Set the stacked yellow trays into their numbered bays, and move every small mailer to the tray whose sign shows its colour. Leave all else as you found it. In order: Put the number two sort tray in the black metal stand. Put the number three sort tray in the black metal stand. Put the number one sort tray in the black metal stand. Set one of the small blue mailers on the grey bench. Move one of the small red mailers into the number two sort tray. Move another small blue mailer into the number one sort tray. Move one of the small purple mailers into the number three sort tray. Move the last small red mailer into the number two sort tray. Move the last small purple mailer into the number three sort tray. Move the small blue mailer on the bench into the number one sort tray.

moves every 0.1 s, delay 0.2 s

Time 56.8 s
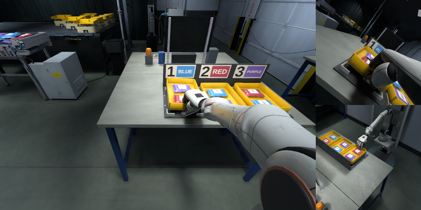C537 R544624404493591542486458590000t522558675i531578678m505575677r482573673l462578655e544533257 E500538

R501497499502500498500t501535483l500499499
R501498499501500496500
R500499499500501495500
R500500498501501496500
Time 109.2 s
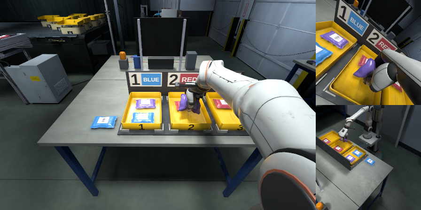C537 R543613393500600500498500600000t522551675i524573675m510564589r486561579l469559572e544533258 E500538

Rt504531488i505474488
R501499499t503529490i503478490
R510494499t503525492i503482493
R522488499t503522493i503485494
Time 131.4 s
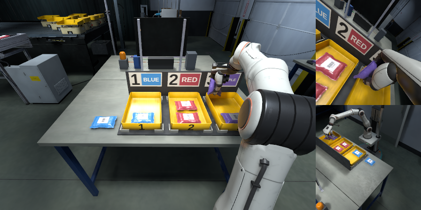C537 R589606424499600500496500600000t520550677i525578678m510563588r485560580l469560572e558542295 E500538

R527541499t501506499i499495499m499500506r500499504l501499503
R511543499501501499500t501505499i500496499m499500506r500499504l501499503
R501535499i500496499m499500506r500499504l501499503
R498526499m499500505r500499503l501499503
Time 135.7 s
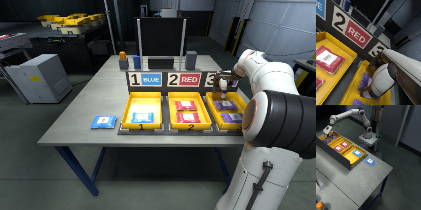C537 R588613420500600501499499600057t521513677i521620678m508562606r486557594l470556584e558541292 E500538

R436499487
R436499488
R436499488
R438499488
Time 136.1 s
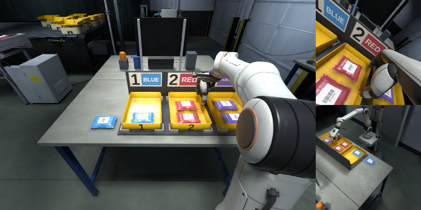C537 R561613415501600501499499600057t521513677i521620678m508562606r486557594l470556584e549536281 E500538

R436499487
R437499488
R438499488
R437499488
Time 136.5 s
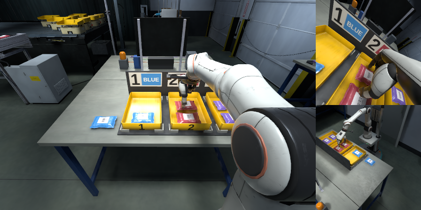C537 R534613409501600501499500600057t521513677i521620678m508562606r486557594l470556584e544534274 E500538

R437499488
R438499488
R437499488
R438499487
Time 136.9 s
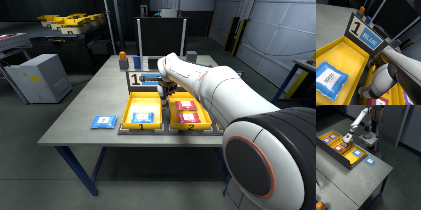C537 R506613404501600500499500600057t521513677i521620678m508562606r486557594l470556584e540534272 E500538

R437499487499499502500
R438499488
R439500488
R439500488
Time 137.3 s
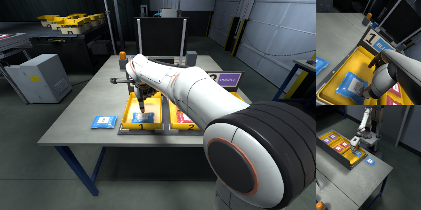C537 R479612398501600500499500600057t521513677i521620678m508562606r486557594l470556584e535535275 E500538

R437499488
R439499488
R438499487
R440503488
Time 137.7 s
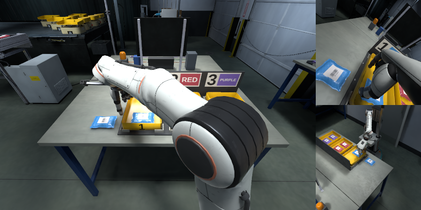C537 R451612393501600500499500600057t521513677i521620678m508562606r486557594l470556584e526538281 E500538

R444510489
R459519492
R481524496
R495520498
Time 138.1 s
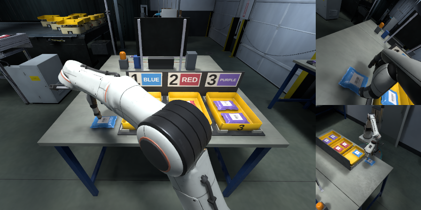C537 R426616387501600499499501600057t521513677i521620678m508562606r486557594l470556584e512544287 E500538

hold
hold
hold
hold
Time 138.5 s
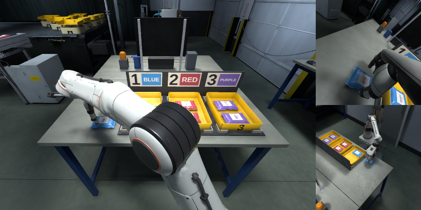C537 R423622387500600499498501600057t521513677i521620678m508562606r486557594l470556584e508546289 E500538

R502499500
R503499500
R503499500
hold
hold
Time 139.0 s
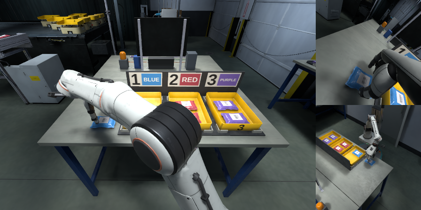C537 R423622387500600499498501600057t521513677i521620678m508562606r486557594l470556584e508546289 E500538

R502508497501498500500t500498500i500502500
R503517495501495500500t500494500i500506500
R503523496500495501500
R502524498
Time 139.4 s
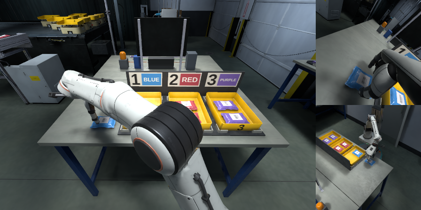C537 R424624387500600500497500600058t521512677i521620678m508562606r486557594l470556584e509546288 E500538

R501523498500499500500
R501518499
R501509499
hold
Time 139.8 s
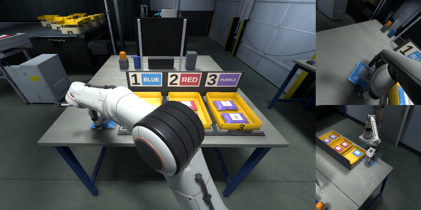C537 R424634386500600500492500600066t521507677i521626678m508562606r486557594l470556584e509546288 E500538

hold
Rt500506500i500495500
Rt500512500i500489500
Ri500488500
Rt501512500i501488500
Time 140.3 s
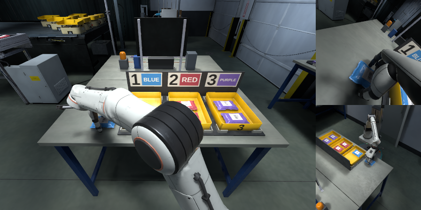C537 R424636386500600500492500600063t521508676i521623678m508562606r486557594l470556584e509546289 E500538

Rt501511500i501488500
Rt501511500i501488500
Rt500511500i500488500
Rt500511500i500488500
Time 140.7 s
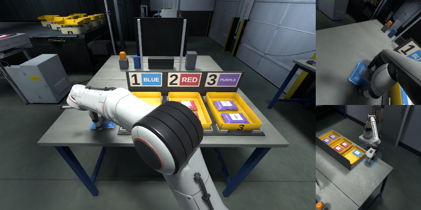C537 R424636386500600500492500600049t521517677i521613678m508562606r486557594l470556584e509546289 E500538

Rt500511500i500487500
Rt500511500i500486500
Rt501512499i501485499
Rt501502500i501494499
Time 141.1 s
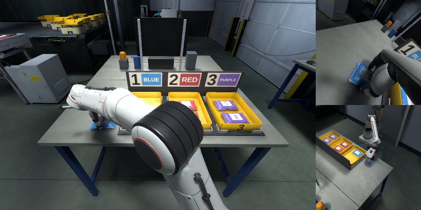C537 R424635386500600500492500600039t521523677i521605679m508562605r486557594l470556584e509546289 E500538

R502505498t502518497i503479495m500500498r500501498l500500498
Rt503533492i505464489m501499495r500500496l501500496
Rt504545487i506455484r500500496
Rm500500495r500500496l501501496
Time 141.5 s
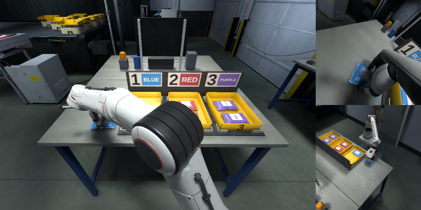C537 R424636386500600500492500600030t521527677i522595678m508562604r486557593l470556583e509546289 E500538

R501496500t502527491i503481493m500500496r500500496l501501496
R501486500i503482493m500500496r500500496
R501474499t502527490i504480491m500500496r500501496l500501497
R501465499t503529489i505476489m500500496r500501496l500501497
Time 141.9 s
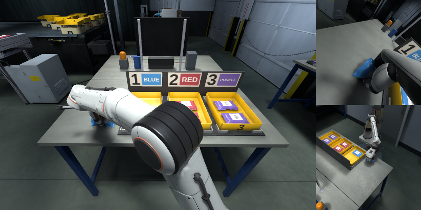C537 R424636386500600500492500600000t523550673i524572672m509561597r486557587l470557578e509546289 E500538

R501464499t503530488i505475488m500500496r500501496l500501497
R501468499t503531488i505474488m500501496r500501496l500501497
R501478499t503533487i505472487
R501490499m500502498r499502498l500501498
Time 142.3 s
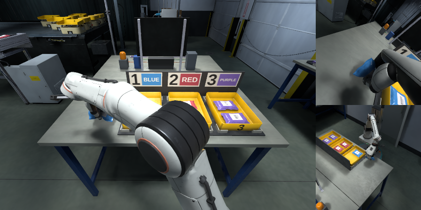C537 R424622386500600500492500600000t523550674i524572673m509562592r486558583l470558574e511544287 E500538

Rt502534487i506469485l500501499
Rt501535486i506468483m500501499r499502499
Rt501534486i506468483r500502499
Rt500532487i506469485
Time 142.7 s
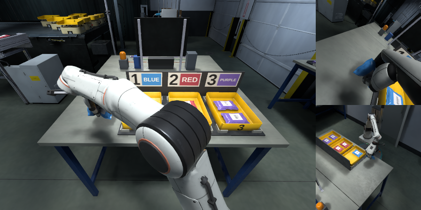C537 R424618386500600500492500600000t525552674i524573676m509564589r486560580l469559572e511544287 E500538

Rt500529489i505471487
Rt500527490i505473488
Rt500526491i505475489
Rt499523492i503478491
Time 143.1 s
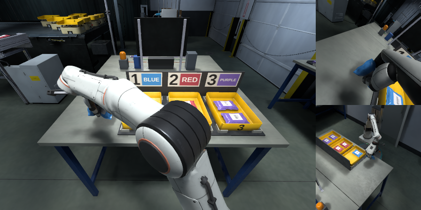C537 R424618386500600500492500600000t525551675i525573677m509565589r486561579l469559572e511544287 E500538

R502496500t499519494i503484494
R504483501t499516495i502487495
R509470504t499513497i500490497
R526470514500501500500t500511498i501493498
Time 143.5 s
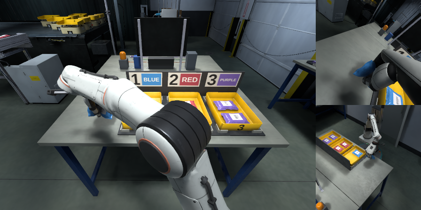C537 R425616386500600500492500600000t523549676i524572677m509564589r486561579l469559572e512544287 E500538

R544480525500502500500t499509498i501494498
R556489533500502501500i501495499
R559495534500502500500t499508498i500497499m500499502r499500501l501499501
R559499534500502500500t499507498i500497499m500499504r500499503l501499503
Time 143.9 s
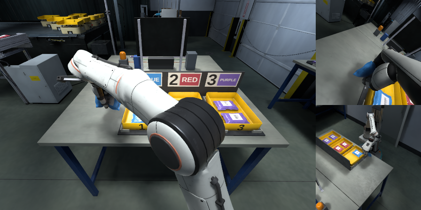C537 R437607394500600500494500600000t522547677i524573677m509564589r486561579l469559572e516542287 E500538

R557499534501502500500i500497499m500498505r500498504l501498504
R558499534501503499500t500506499m500499506r500498505l501498504
R557502532t500506499i500497500m500499506r500499505l501499504
R548517528501502500500t500506499m499499506r500499504l501499504
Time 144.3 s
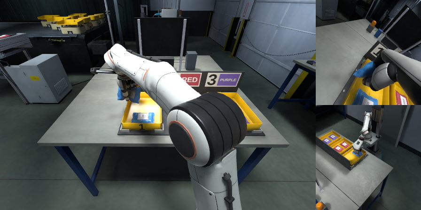C537 R462607410499600500497500600001t521547677i523576679m509563593r486559583l469558575e524541289 E500538

R535534520m499499505r500499503
R519544511m500500504r500499503l500499503
R506541502m500500504
R500532498r500500502
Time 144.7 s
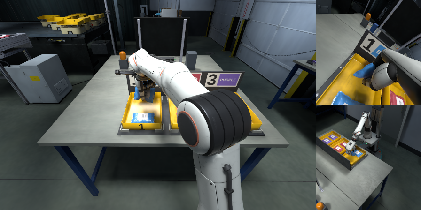C537 R481619422499600499499501600003t521545678i523577679m509561599r486558589l470556580e528542295 E500538

R499523498m500500503l501500501
R500511499r500500501
R500503499
Rr500500501l500500501
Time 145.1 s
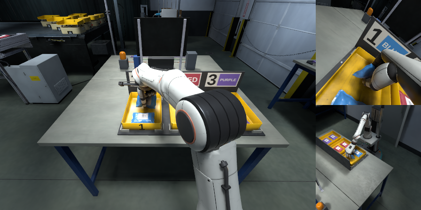C537 R481630422500600500499500600003t521545678i523577679m509561601r486558591l470556582e528543296 E500538

Rm500500502
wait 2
R501499498
R500499498
hold
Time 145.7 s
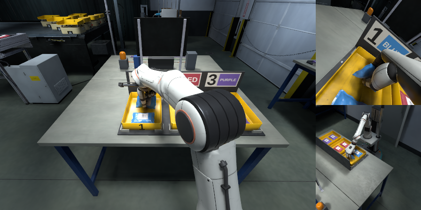C537 R481630422500600500499500600003t521545678i523577679m509561602r486558591l470556583e528543296 E500538

hold
hold
hold
hold
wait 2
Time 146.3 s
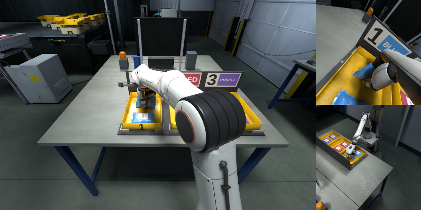C537 R480630422500600500499500600003t521545678i523577679m509561602r486558591l470556583e528543296 E500538

hold
R501500499
Rt501500499i500503500r500499501
R501499499t500484500i498523501m500500503r500499502l500500501
Rt501471499i499537500l500500502
Rt500471499i499538498m500500503
Rt500479498i500529496
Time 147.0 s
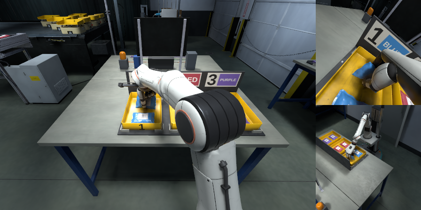C537 R480630422500600500499500600011t521540678i522584680m509561603r486557592l470556583e527543296 E500538

Rt500492499i500511498
Rt500499500i500501500
hold
Ri500497500
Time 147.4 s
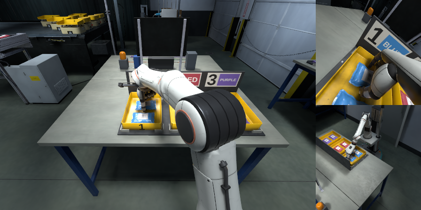C537 R480630422500600500499500600060t521511676i521624677m509561606r486557593l469556585e528543296 E500538

hold
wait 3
R501498499
R501488499
R501475499
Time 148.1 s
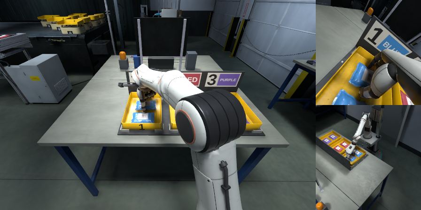C537 R480630422500600500499500600057t521512677i522620678m509561606r486557593l469556585e528543296 E500538

R501459495
R501450490
R501448477
R501455465
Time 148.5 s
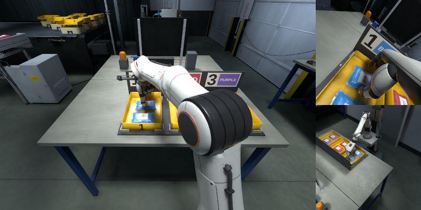C537 R480617420499600501499499600057t521513677i522620678m509561606r486557593l469556585e528542294 E500538

R500460455
R501465450
R501470450
R501472453
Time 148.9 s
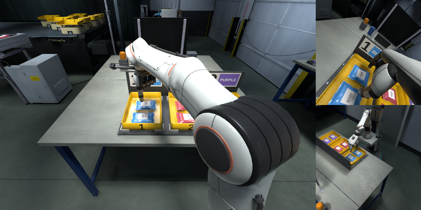C537 R480599405499600502499498600057t521513677i522620678m509561606r486557593l469556585e533536281 E500538

R500477463
R501484474
R501492486
hold
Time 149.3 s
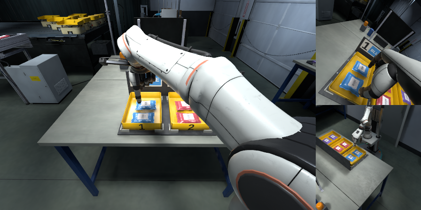C537 R481588388499600502499498600057t521513677i522620678m509561606r486557593l469556585e540533266 E500538

R501500499
hold
hold
hold
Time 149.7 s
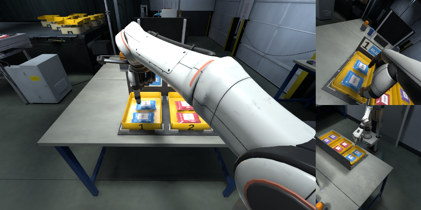C537 R481587385500600501499499600057t521513677i522620678m509561606r486557593l469556585e541533264 E500538

hold
hold
hold
hold
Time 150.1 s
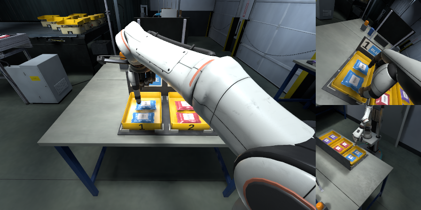C537 R481587385500600500499500600057t521513677i522620678m509561606r486557593l469556585e541533264 E500538

hold
hold
hold
hold
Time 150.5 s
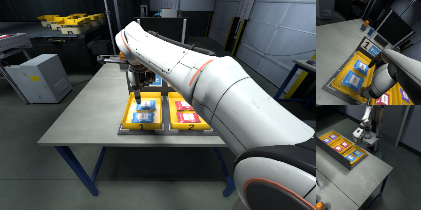C537 R481587385500600500499500600057t521513677i522620678m509561606r486557593l469556585e541533264 E500538

done
